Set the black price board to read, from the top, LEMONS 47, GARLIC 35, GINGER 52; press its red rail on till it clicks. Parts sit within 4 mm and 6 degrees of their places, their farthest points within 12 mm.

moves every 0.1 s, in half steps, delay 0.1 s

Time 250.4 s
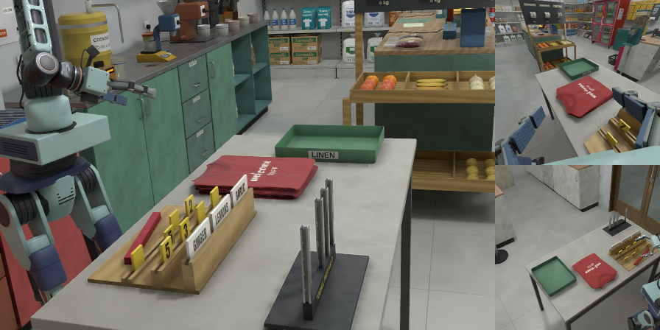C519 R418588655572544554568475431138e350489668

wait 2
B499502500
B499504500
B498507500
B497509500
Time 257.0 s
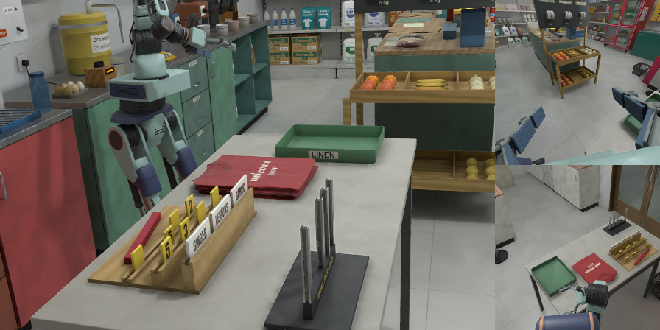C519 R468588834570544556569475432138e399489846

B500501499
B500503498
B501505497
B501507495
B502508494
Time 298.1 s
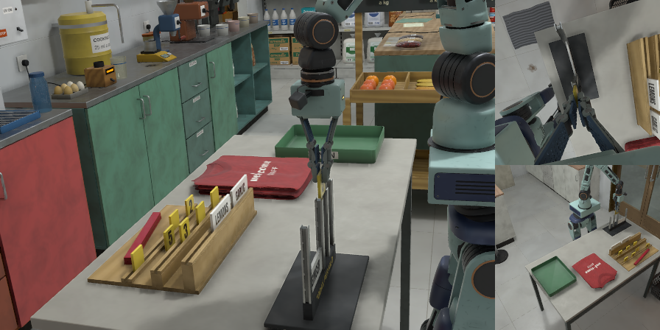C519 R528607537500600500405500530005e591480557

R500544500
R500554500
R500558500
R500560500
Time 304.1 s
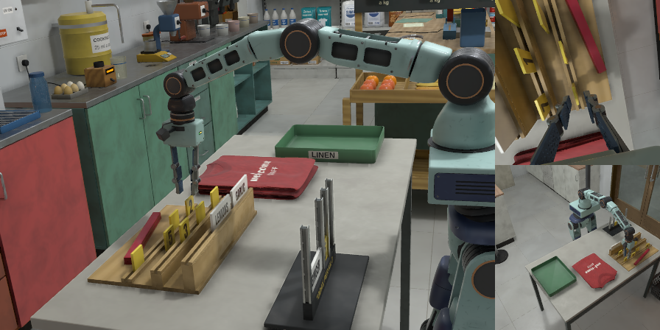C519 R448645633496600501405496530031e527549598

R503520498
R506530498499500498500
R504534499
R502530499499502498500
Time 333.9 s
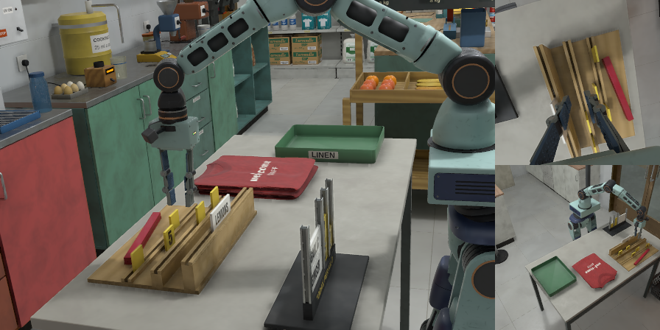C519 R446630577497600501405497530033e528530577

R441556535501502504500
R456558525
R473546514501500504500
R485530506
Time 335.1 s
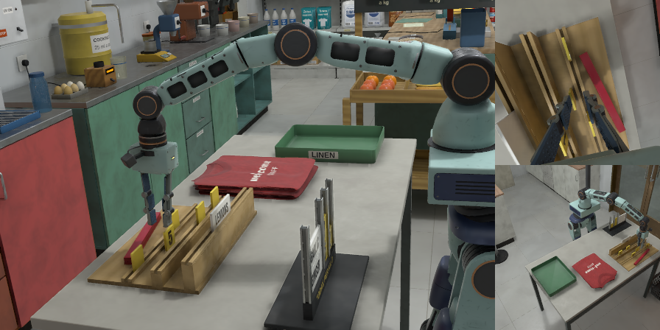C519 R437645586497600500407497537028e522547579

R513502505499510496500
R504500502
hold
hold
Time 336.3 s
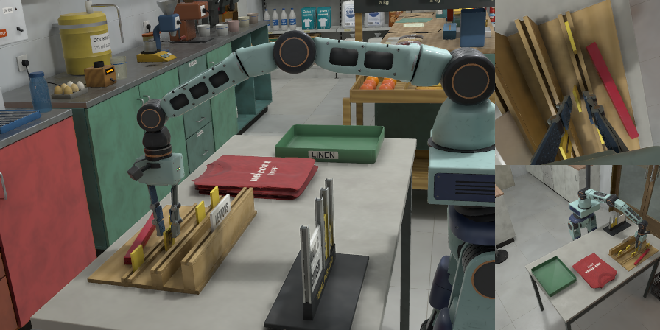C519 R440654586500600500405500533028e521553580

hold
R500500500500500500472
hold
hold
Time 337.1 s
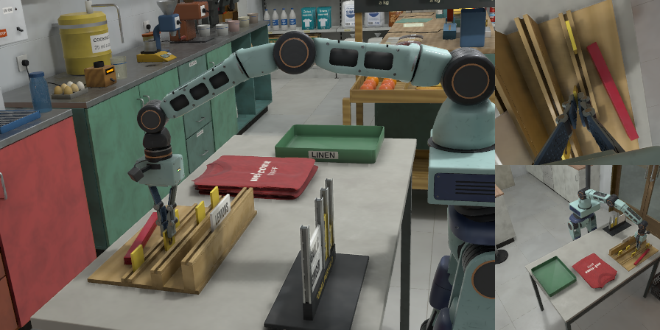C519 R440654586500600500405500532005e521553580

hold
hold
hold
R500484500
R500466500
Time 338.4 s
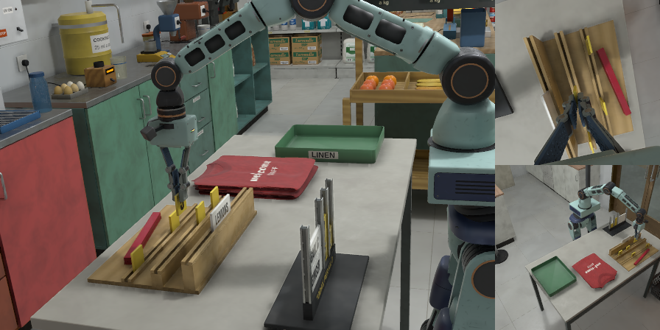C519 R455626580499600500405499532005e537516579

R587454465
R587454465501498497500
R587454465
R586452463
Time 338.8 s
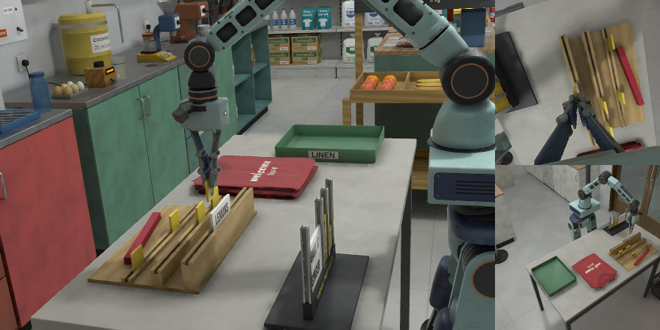C519 R474616573499600500405499531005e552499574

R586452463
R586454466
R587458465
R589464464501498497500
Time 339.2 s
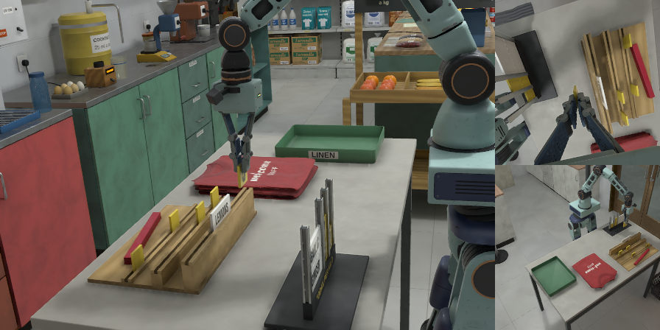C519 R493606565498600500405499532005e570487570

R591474463
R591486463
R589496464
R589500464
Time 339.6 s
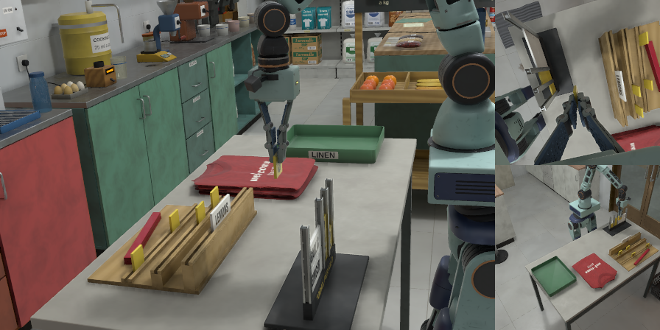C519 R513601557499600500405499531005e587481565

R581502467501500497500
R570502472
R550502481
R531502489501498497500
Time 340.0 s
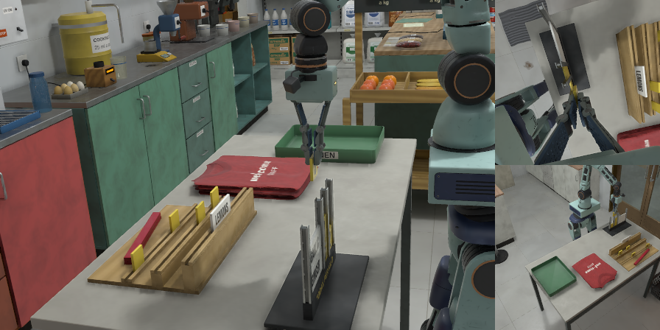C519 R529602550499600501405499531005e599479562

R514502495
hold
hold
R502508499
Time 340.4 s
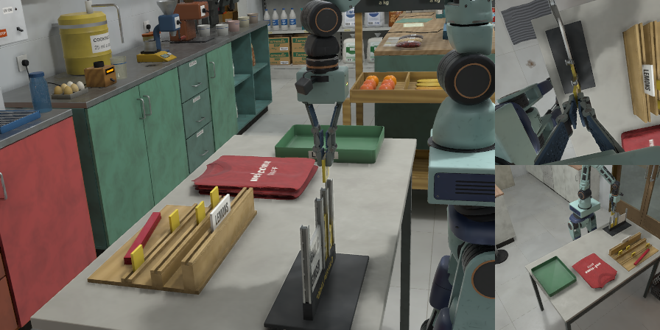C519 R532602549500600501405500530005e600479562

R502516499498500501500
R502520499
R502522499
R500528500
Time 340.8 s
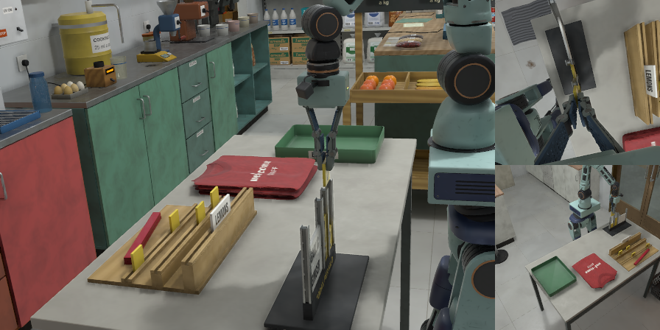C519 R532605549500600500405500530005e598479562

R500534500
R500544500
R500554500
R500560500
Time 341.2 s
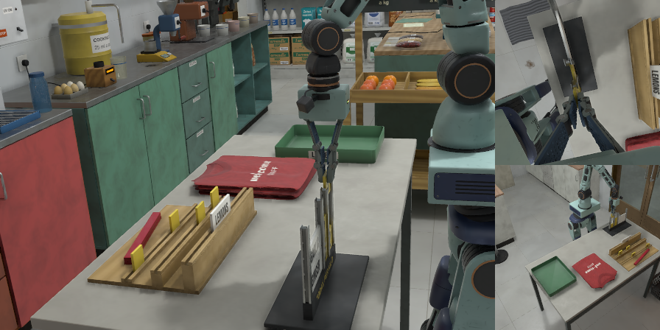C519 R532614549500600500405500530005e589481563

R500560500
R500556500e448518509
R500548500e455516509
R500532500
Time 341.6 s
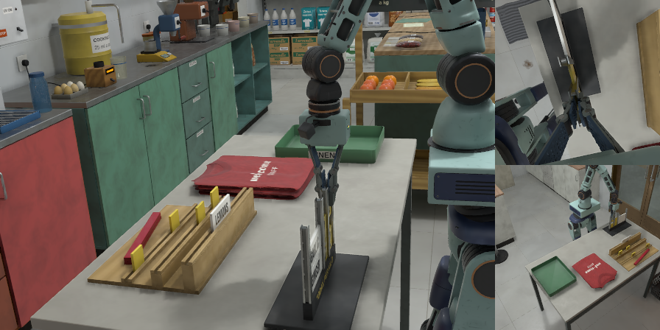C519 R532627549500600500405500530005e577484565

R500522500
hold
hold
R500500500
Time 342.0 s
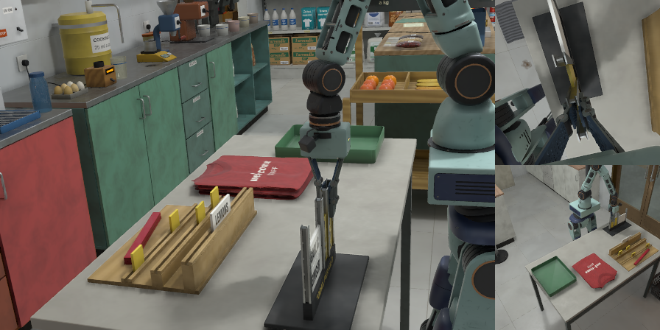C519 R532631549500600500405500530005e574485564

hold
R500500500500500500522
hold
hold
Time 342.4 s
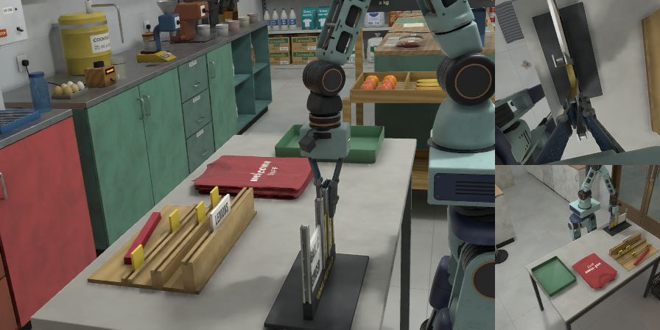C519 R532631549500600500405499530014e574485564

hold
hold
hold
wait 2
R500486500
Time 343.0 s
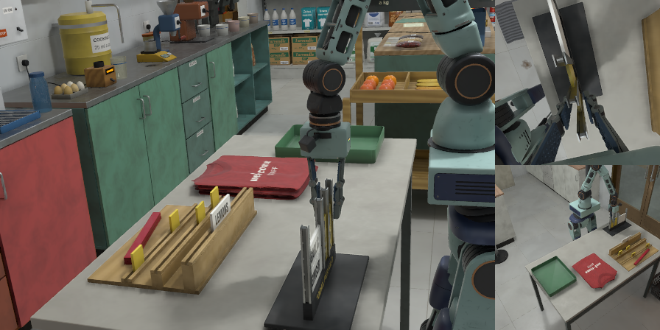C519 R532631549500600500405499530028e574485564

R500470500
R494450502
R485440506
R457448515
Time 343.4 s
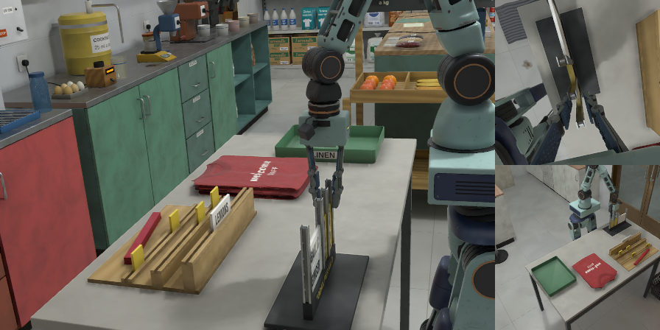C519 R531621550499600500405499530028e583482565

R431466520
R416478526
R413484528
R414492534
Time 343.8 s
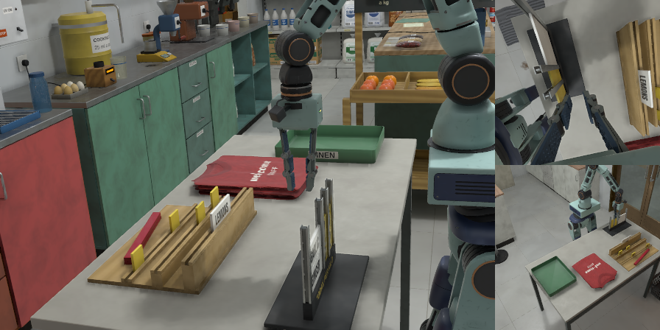C519 R514615555500600500405500530028e576485567

R413502539
R416512550498500501500
R422520556
R425526560e441538535
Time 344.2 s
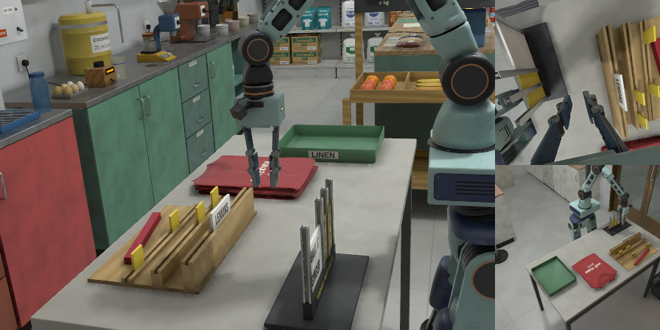C519 R496617566501600500405501530028e563491572

R423528562e443542536
R425530560
R428530558
R439534549
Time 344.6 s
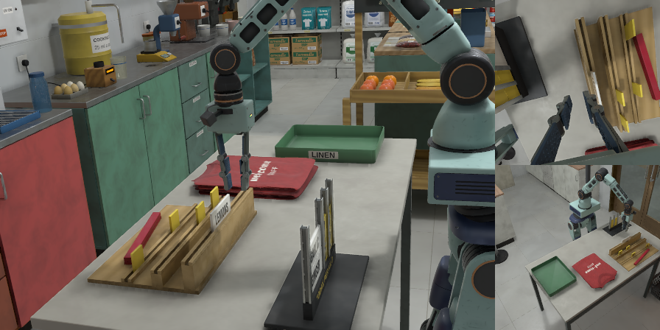C519 R480623579501600500404501530028e550502580

R454536536
R470532523
R483522514501502502500
R495512506
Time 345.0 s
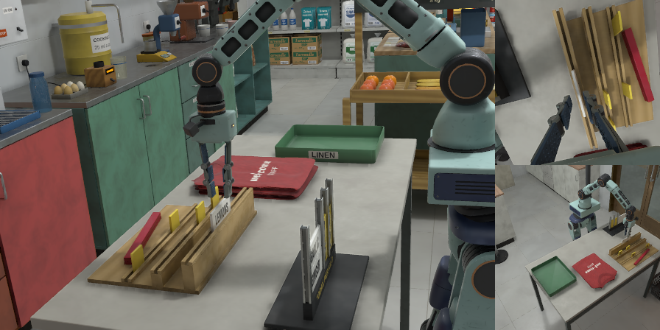C519 R473630585501600500405501530028e543509583

R498502501
hold
hold
R501510497
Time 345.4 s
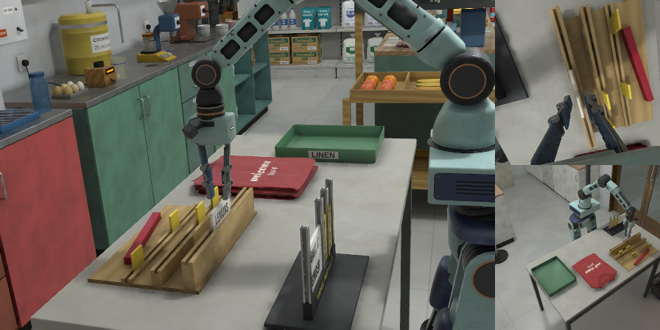C519 R473631585500600500405500530028e543509583

R501522497
R502530499
R500534500
R500528500
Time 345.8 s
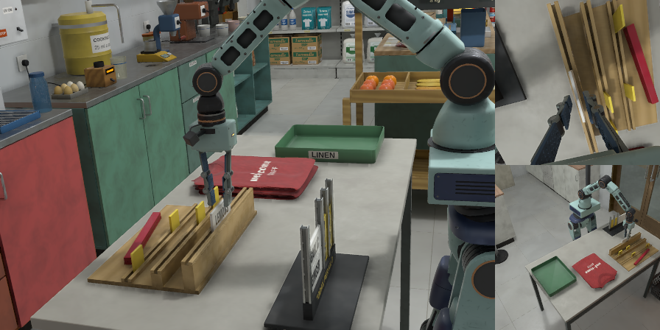C519 R473636585500600500405500530028e541512583

R500520500
R500510500
hold
hold
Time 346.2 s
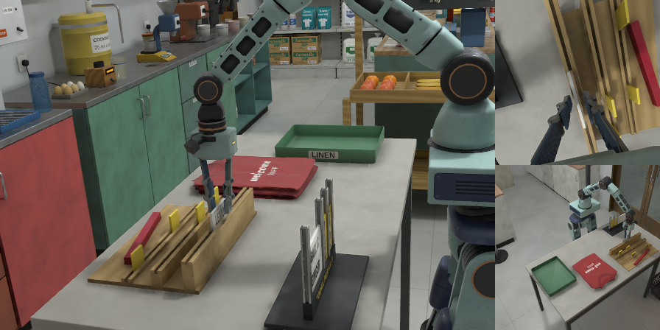C519 R473639585500600500405500530028e540513583

R500498500500500500472
hold
R500500500
hold
hold
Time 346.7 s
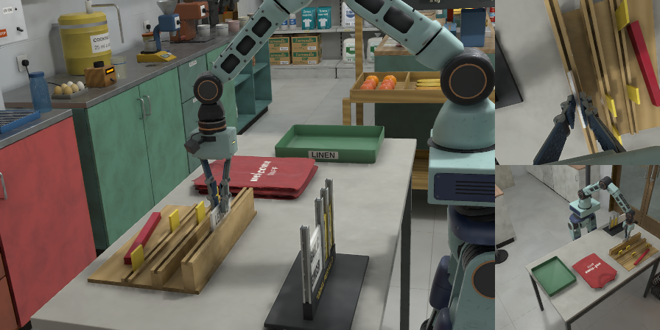C519 R473639585500600500405500530006e540513583

hold
hold
hold
R500484500
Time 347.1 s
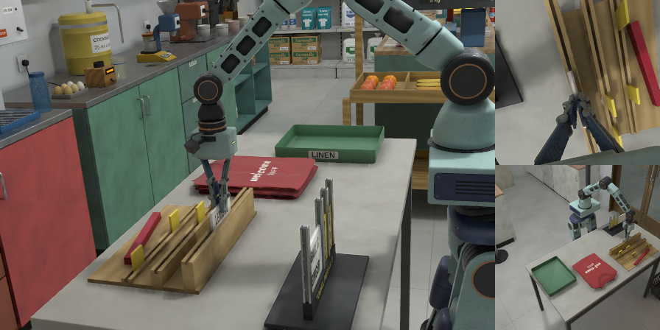C519 R473639585500600500405500530005e540513583

R500468500
R504448495e524474503
R510436486
R524434464
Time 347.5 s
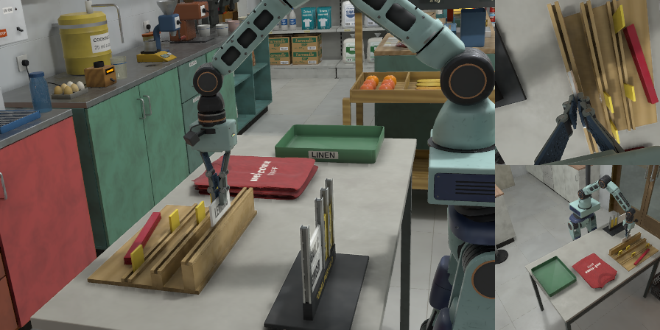C519 R473631584500600500405500530005e545508582

R541442443
R549454430
R554460422
R554462420
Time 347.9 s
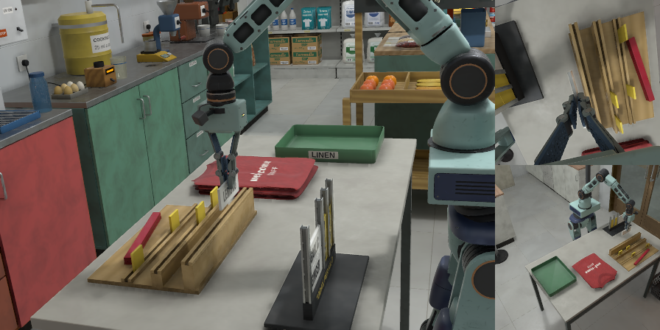C519 R482619572499600500405499530005e555497575

R557462420
R557462420
R555464421
R556464419
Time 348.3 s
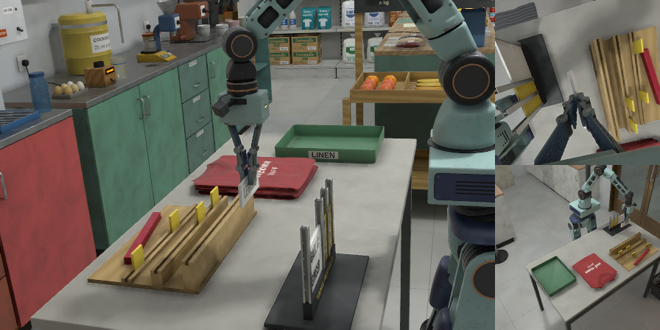C519 R494611554499600500405499531005e566489567

R557464420
R557468420501500497500
R557476420
R556486419
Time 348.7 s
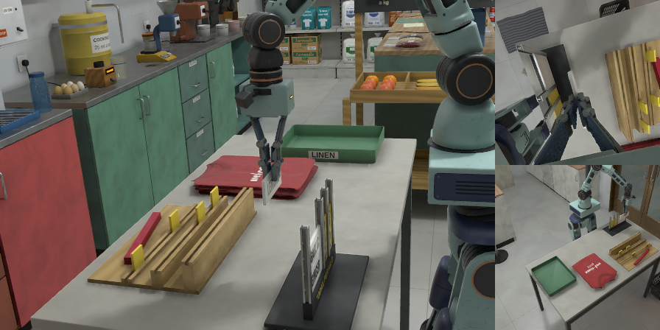C519 R506603536500600501405500531005e576485561

R555494421
R549498430
R542502440
R530502455
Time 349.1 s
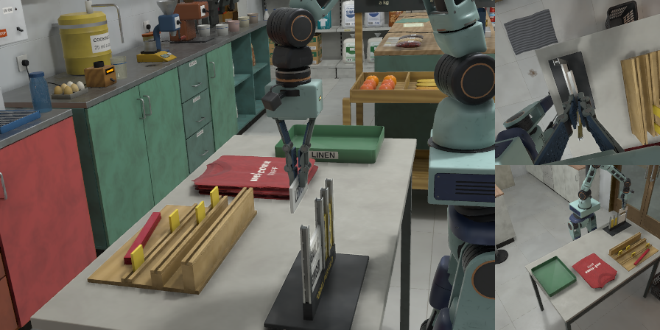C519 R518602520500600501405500531005e580483557

R520502472500498500500
R511500488
hold
R500500500499500498500
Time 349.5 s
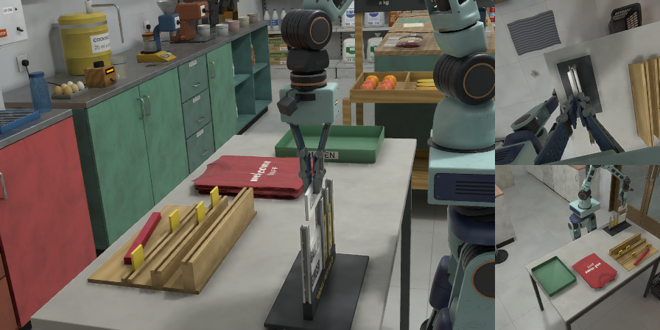C519 R521602515500600501405500530005e581483556

hold
hold
R496506501
R491514501
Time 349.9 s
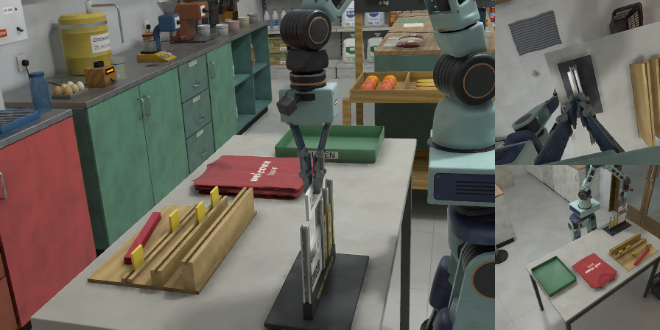C519 R521603515500600500405500530005e580484556

R494520502
R498522501499502503500
R500528500e482506502
R502536499
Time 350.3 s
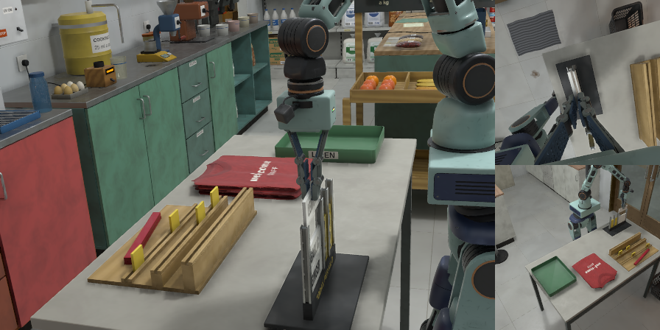C519 R520607515500600500405499531005e577485555

R498542501
R500544500
R500534500500500500500
R500522500
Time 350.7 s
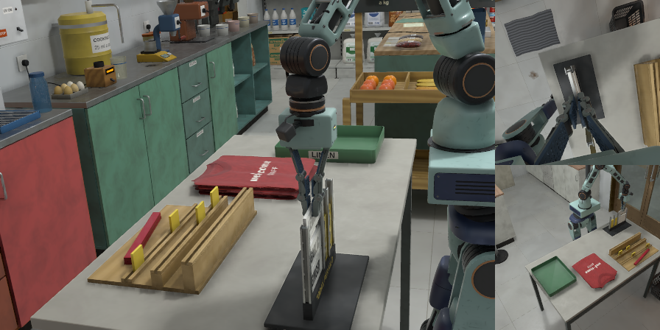C519 R520616515500600500405500531005e571487554

R500510500
hold
hold
R500500500500500500522
